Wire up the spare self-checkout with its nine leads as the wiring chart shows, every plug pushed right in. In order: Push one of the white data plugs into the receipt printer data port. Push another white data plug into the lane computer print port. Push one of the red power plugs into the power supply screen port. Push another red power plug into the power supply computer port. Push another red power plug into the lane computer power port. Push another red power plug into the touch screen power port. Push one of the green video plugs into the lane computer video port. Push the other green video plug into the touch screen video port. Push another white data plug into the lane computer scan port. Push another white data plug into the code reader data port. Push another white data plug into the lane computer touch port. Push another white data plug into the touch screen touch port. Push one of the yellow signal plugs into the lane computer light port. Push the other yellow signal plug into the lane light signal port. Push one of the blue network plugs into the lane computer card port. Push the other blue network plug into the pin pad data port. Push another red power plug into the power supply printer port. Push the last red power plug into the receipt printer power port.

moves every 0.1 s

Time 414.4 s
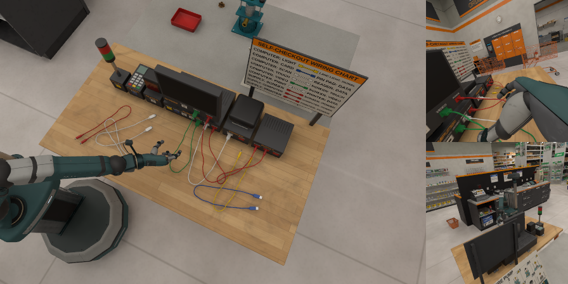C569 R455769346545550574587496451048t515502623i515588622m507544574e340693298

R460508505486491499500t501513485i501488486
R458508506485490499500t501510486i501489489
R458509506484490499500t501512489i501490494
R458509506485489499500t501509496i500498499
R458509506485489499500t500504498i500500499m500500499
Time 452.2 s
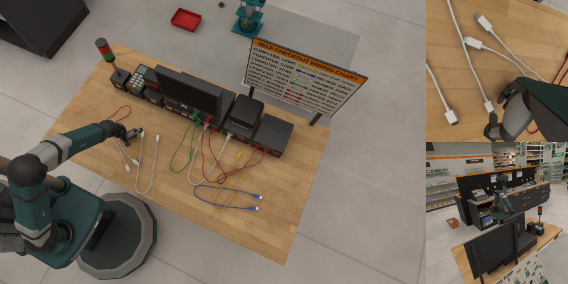C569 R412803377566560545437577491015t517525607i517567607m506543574e366689300

Ri499505502
R501497499i499506502
R501489499
R501476499
R501464500i500499500
R501463500i501497499
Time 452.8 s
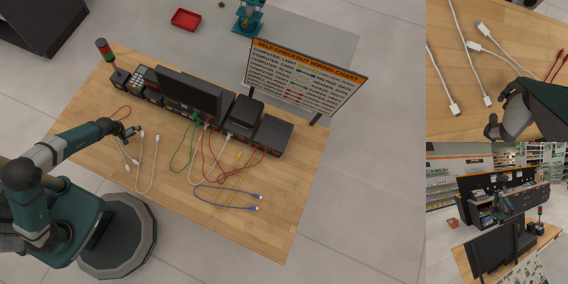C569 R412794377566560546437577491018t517525607i516572609m506543574e363686296

R501471500i501496499
R501482499
hold
R500498500
hold
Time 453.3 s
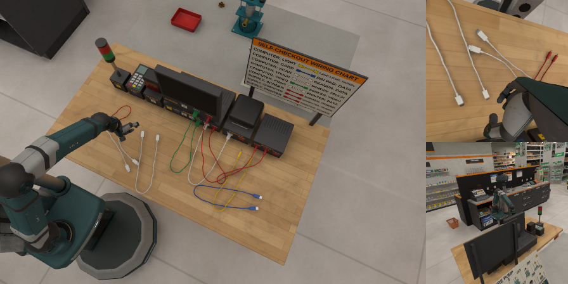C569 R412785377566560545437577491016t517525607i517568608m506543574e362683292

R500500500
Rt500500501i499501502
Rt501494508i498509510
Rt500482517i497522517
Rt501469516i499530514
Rt498469508i500524506
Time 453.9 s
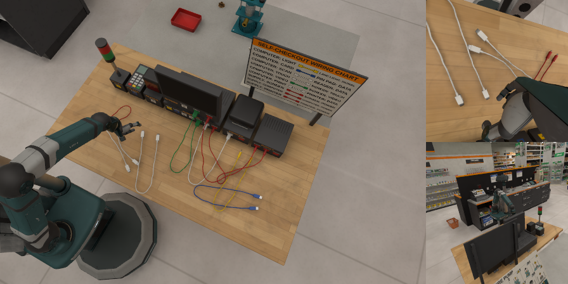C569 R412785377566560545437577491043t518509623i514591625m506543574e362683292

Rt498481501i501515499
Rt498491498
hold
hold
Rt499499500
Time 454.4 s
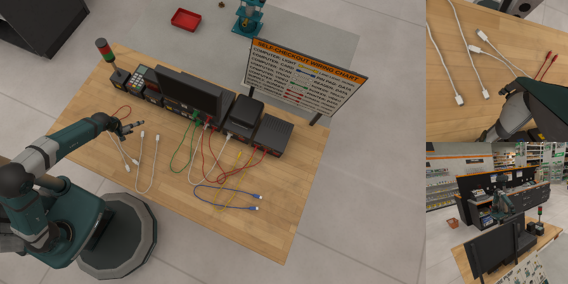C569 R412785377566560545437577491071t516488623i515605624m506543574e362683292

hold
hold
hold
R500500500501503501500t500512501i500489501
R501501499503506501500
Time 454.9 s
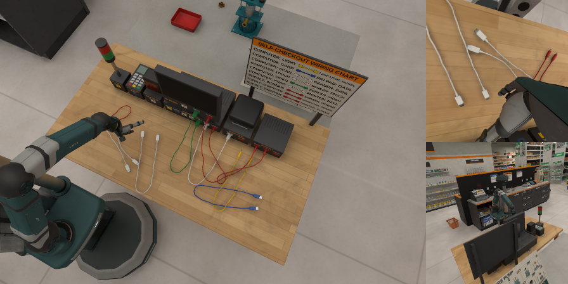C569 R412785377567560544436577494062t515494624i515599625m506543574e362683292

R502501499504511502500t500515501i500487501
R502501498506515504500t500512500i500487500
R502502498507517505500t500513500i500487500
R502502498507518505500t500513500i500488500
R503501498507518505500t500512500i500488500
